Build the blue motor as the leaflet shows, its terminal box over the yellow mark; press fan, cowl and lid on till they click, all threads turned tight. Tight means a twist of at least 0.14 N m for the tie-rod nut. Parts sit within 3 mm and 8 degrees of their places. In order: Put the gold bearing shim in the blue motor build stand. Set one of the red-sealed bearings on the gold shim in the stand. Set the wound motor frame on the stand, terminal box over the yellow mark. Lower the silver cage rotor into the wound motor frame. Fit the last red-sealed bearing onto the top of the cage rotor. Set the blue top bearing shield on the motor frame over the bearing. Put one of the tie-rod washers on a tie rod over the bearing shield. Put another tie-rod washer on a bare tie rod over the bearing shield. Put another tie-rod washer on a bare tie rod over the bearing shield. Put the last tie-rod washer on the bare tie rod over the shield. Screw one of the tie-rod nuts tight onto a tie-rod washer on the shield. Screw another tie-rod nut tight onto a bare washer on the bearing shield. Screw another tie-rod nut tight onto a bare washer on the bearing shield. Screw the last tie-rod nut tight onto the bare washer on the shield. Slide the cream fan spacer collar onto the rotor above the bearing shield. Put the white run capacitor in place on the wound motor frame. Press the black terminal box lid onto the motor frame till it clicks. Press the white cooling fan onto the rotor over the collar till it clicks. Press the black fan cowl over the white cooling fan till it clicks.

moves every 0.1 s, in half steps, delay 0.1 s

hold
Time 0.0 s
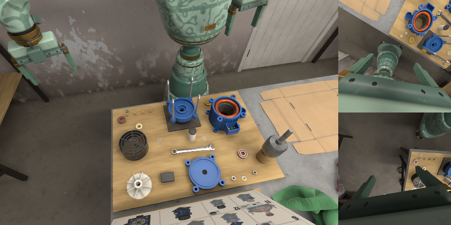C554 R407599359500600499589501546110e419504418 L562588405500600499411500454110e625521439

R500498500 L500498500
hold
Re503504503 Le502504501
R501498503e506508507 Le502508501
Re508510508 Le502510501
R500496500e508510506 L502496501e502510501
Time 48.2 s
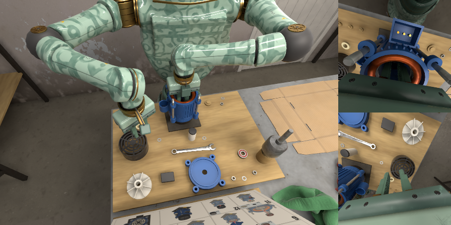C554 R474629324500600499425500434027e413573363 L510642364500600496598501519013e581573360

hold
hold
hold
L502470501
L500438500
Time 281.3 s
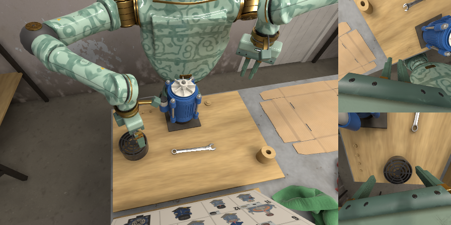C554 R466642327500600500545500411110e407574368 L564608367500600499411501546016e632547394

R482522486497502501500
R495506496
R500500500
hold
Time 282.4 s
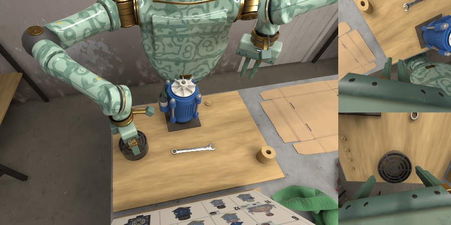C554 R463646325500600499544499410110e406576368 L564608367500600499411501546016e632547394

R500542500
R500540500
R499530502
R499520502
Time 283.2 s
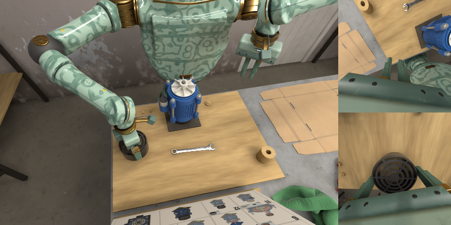C554 R463656325500600499544499410109e407581367 L564608367500600499411501546016e632547394

hold
hold
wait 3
R500472500
R502440501
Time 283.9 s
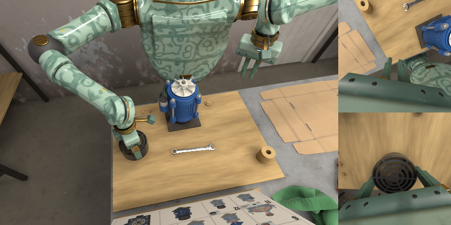C554 R464654325501600499544499410105e407580367 L564608367500600499411501546016e632547394

R507412505
R513394514
R527388524
R538392534
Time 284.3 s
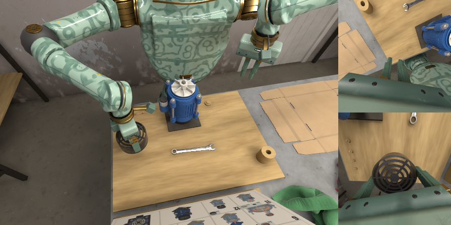C554 R466635327501600499544498410105e406570369 L564608367500600499411501546016e632547394

R550400541
R558408548
R565416556
R570424560
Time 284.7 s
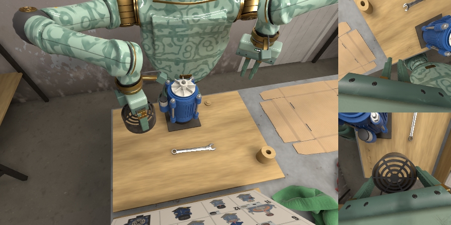C554 R477614337501600499544499410105e412559367 L564608367500600499411501546016e632547394

R576432563
R580442567500500500500
R583454570
R583468570500498500500
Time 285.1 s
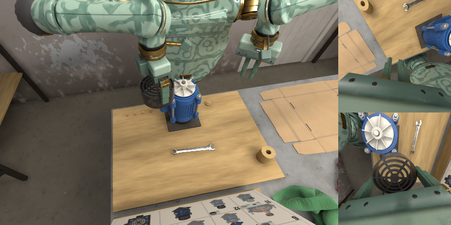C554 R494601351500600499544499410105e424551363 L564608367500600499411501546016e632547394

R565492556
R543510536
R521512518
R508506508
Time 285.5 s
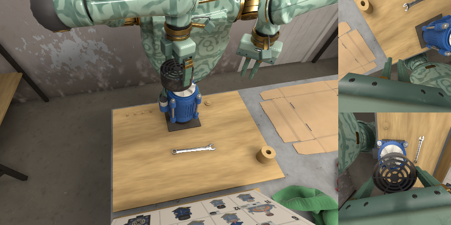C554 R506600361500600499545499410105e434550360 L564608367500600499411501546016e632547394

hold
hold
R500498500
hold
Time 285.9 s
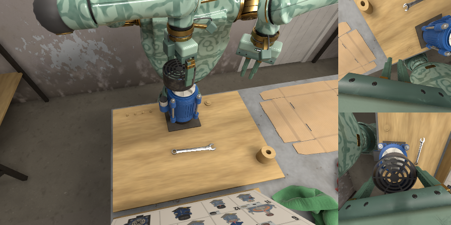C554 R507600361501600499545499410105e434550360 L564608367500600499411501546016e632547394

hold
hold
R512506507
R522516514
R519530510502500501500
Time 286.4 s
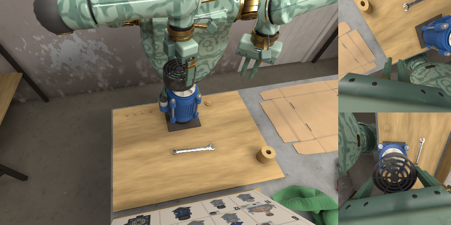C554 R508601362501600499545499410105e437551359 L564608367500600499411501546016e632547394

R512540507503500499500
R505538504
R501530503
R499516502
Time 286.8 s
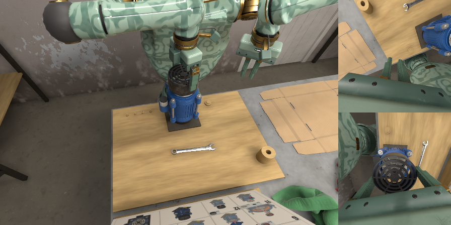C554 R511609363501600500544500410105e438556356 L564608367500600499411501546016e632547394

R499506502
hold
hold
hold
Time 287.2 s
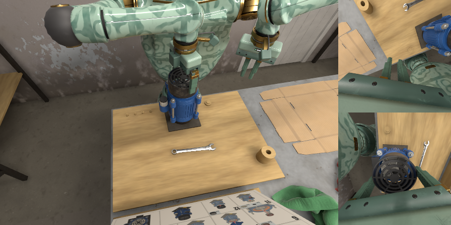C554 R510611363501600500544500410105e438557356 L564608367500600499411501546016e632547394

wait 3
R499504502
R501510503497500501500
R501510503
R500506500
R500504500
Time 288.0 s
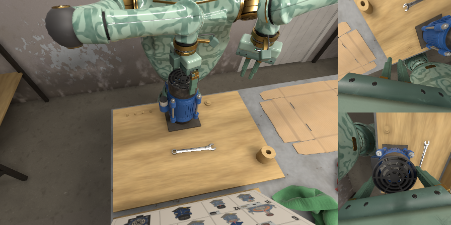C554 R511613364500600499544499410105e439557356 L564608367500600499411501546016e632547394

R499506502
hold
hold
hold
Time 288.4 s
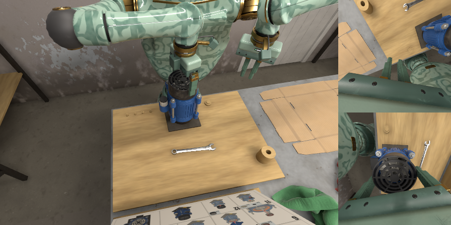C554 R511614363500600499544499410105e439558356 L564608367500600499411501546016e632547394

R499508502
R499514502
R499522502500500500500
R500528500
R500528500
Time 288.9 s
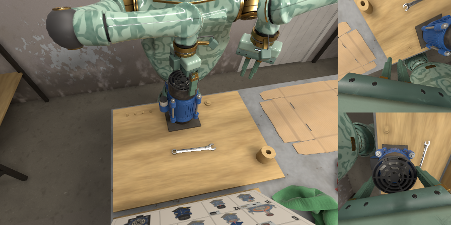C554 R510614364501600499544499410105e439558356 L564608367500600499411501546016e632547394

R501500498
hold
hold
hold
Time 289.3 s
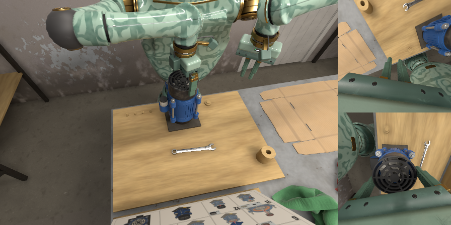C554 R510614364501600499544499410105e438558356 L564608367500600499411501546016e632547394

hold
hold
R501498498
R501496498
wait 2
R501496498500500500510
hold
